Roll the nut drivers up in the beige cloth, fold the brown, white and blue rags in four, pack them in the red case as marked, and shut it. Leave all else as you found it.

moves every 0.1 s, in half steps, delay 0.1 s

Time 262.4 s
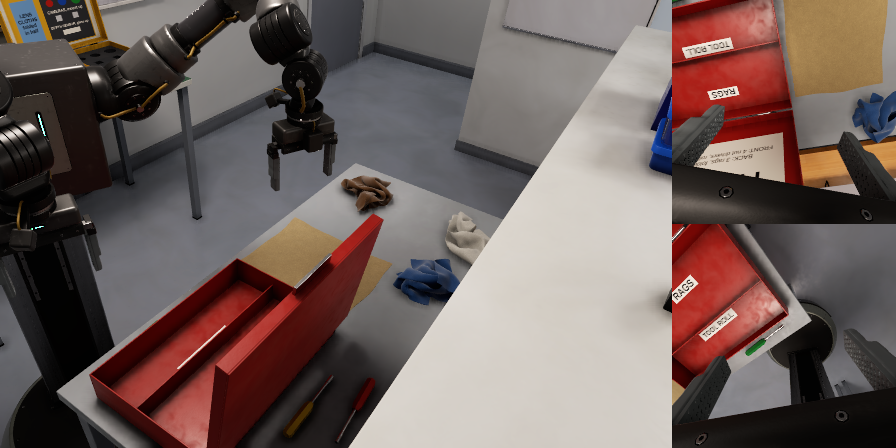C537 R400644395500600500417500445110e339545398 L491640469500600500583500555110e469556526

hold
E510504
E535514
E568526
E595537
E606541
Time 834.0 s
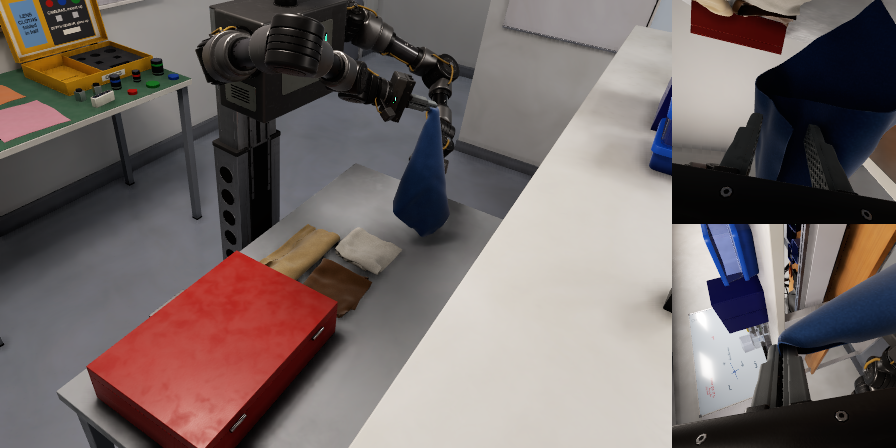C537 R570635556596526513474597497002e484580491 L569696561457507410590500456041e598657679

hold
hold
hold
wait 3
L499500498500500500494
L499500498500500500487
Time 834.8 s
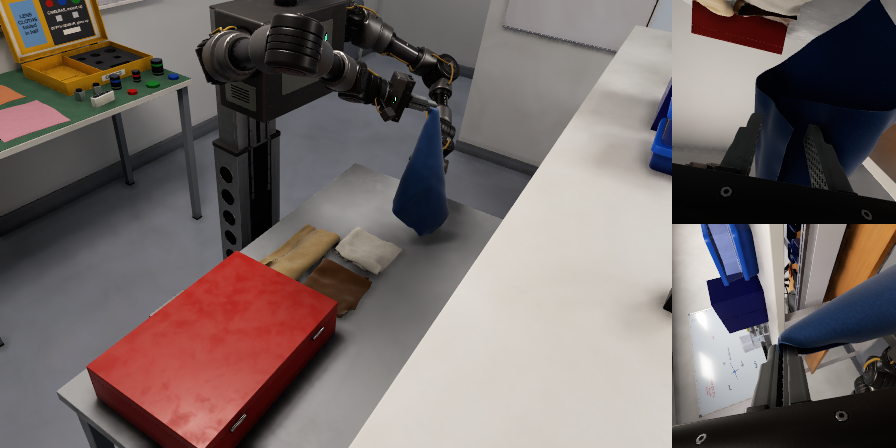C537 R570635556596526513474597497002e484580491 L569696561457507410590499456041e598657679

hold
L500500500500500500480
hold
L500500500500500500473
L499500498
L499500498501500502481
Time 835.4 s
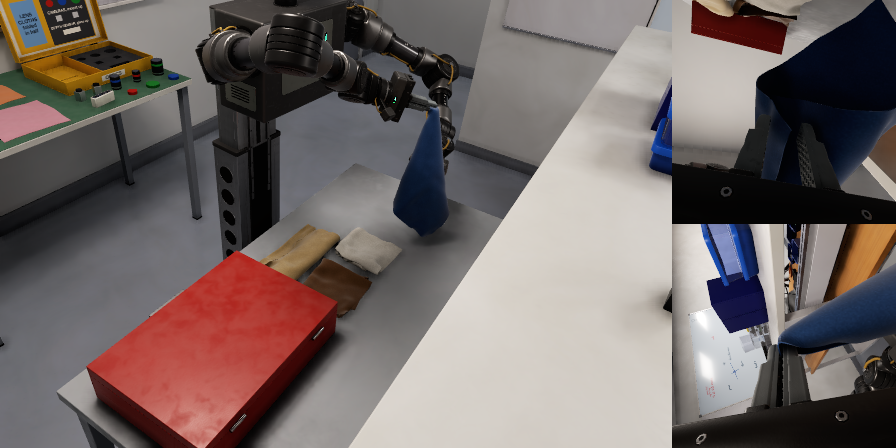C537 R570635556596526513474597497002e484580491 L569696560457507410590499456020e598657679

hold
hold
L500500500
L500500500502502499495
hold
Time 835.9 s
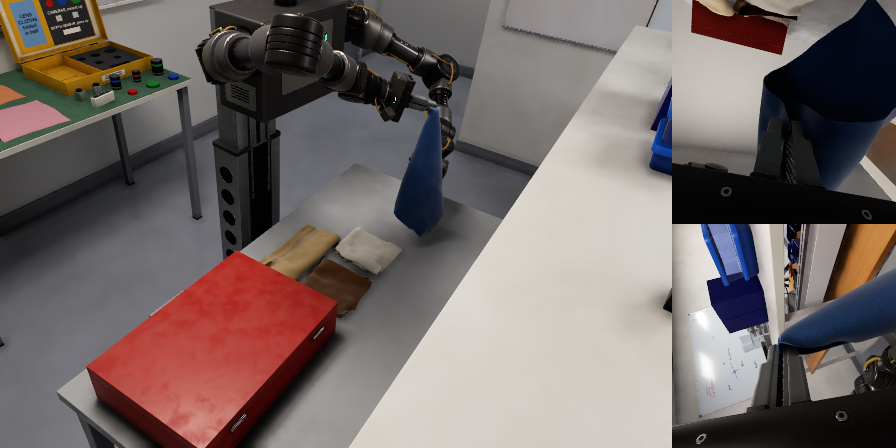C537 R570635556596526513474597497002e484580491 L569696560456507410590500456002e598657679

L499500498500500500500
hold
L500500500
Le504494495
hold
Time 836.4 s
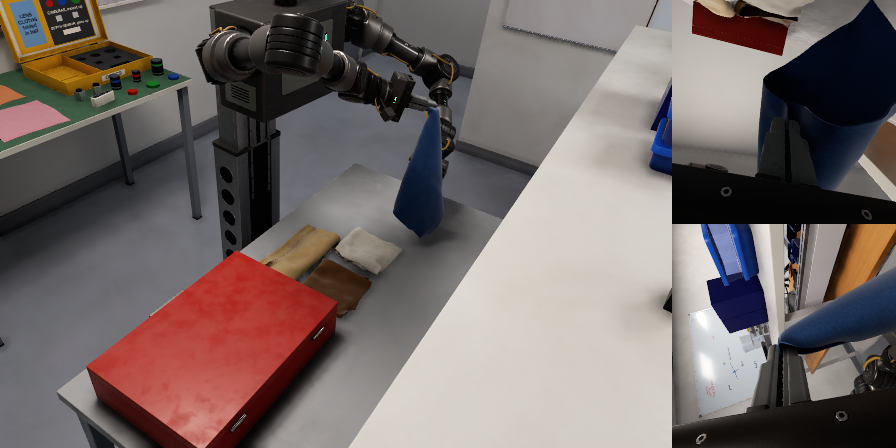C537 R570635556596526513474597497002e484580491 L569696560456507410590500456002e598657678

hold
hold
hold
hold
hold
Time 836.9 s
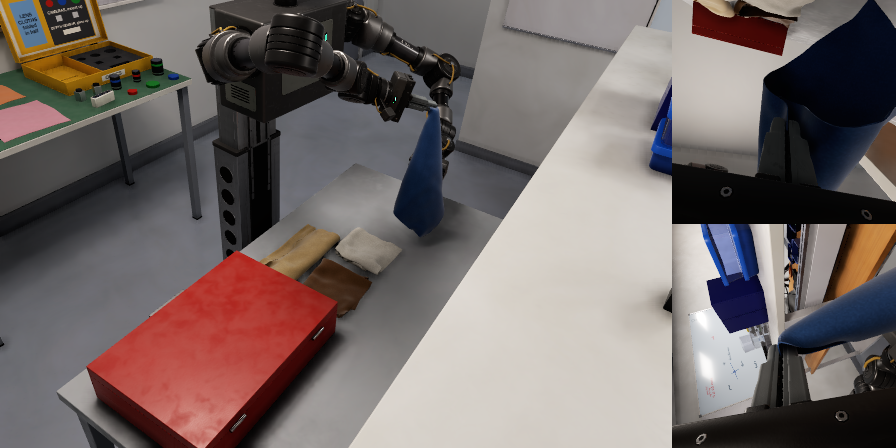C537 R570635556596526513474597497002e484580491 L569696560456507410590500456002e599656678

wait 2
R500500503501500512500 L501498504502498499500
R498502501502502526500e504380579 L499496508
R498500501501506534500 L499494516502498499500
R497500500501508534500 L500494520502496499500
R497498500501506534500 L502492519503496498500
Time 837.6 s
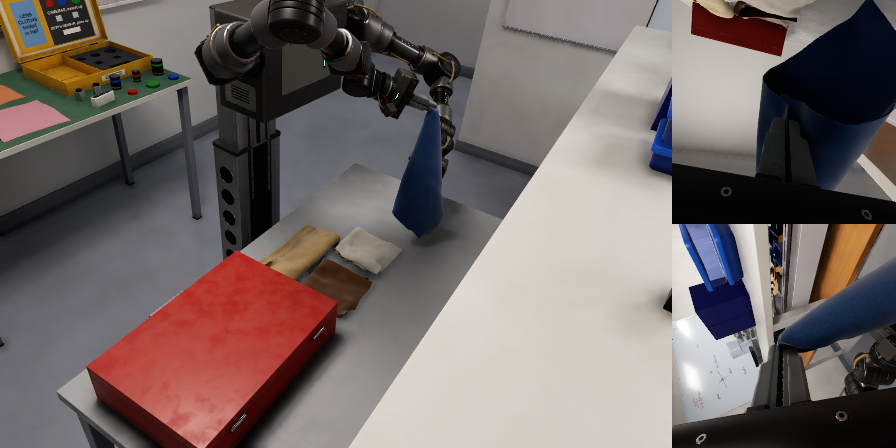C537 R570635556592536514464593498002e485563502 L568696561457508410590500457002e599655679

R496498495502506533500 L499492516503498498500
R495498494502506533500 L499492516503498498500
R496498498502506533500 L499492518503496498500
R497498502501504534500 L500492520
R495498504501504534500 L501492522502496499500
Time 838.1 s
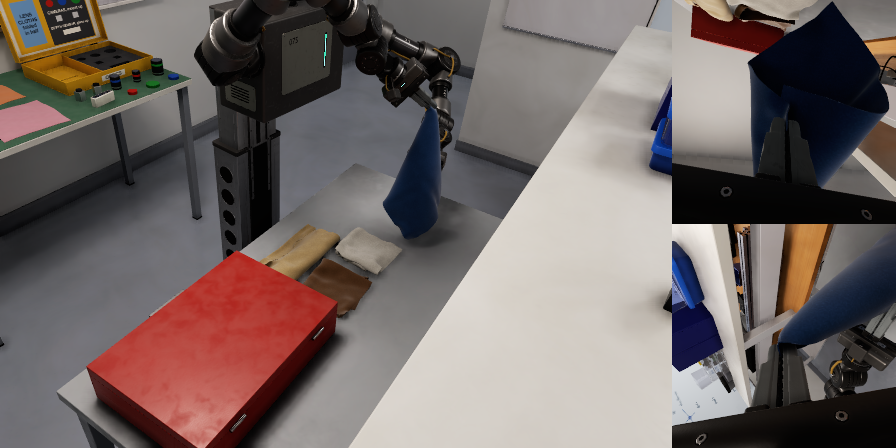C537 R569635555579561510439579502002e482549515 L569694565460511409591500459002e599653685

R496498501502504533500 L502494519503498500500
R493500498503506530500 L501494514504498499500
R495500496510514523500 L501494512503498498500
R496500498515524514500 L500494513503498498500
R498500501518528511500e503498508 L501496514504498499500
